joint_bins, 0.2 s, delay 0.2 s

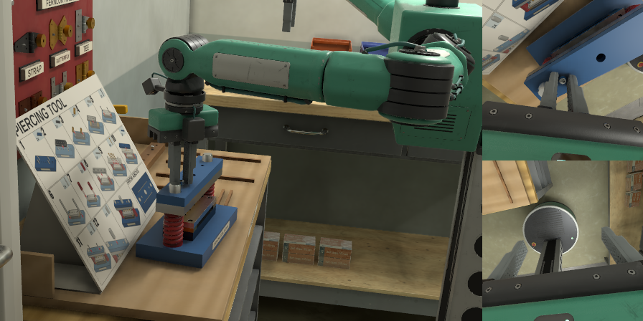R joints 119 51 -86 123 -59 101 -104, 409 -201 341, 0 0 -100, 0 -100 0, 110. L joints 121 80 -121 100 -85 89 150, 509 547 157, 0 0 -100, -74 -67 0, 14. Torso joints 614. Base. Camera 253 1670 566, 13 -94 -31, -99 -16 6

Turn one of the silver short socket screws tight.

128 128 128 128 128 128 128 255 128 128 128 129 128 128 129 33 128 128 128 128
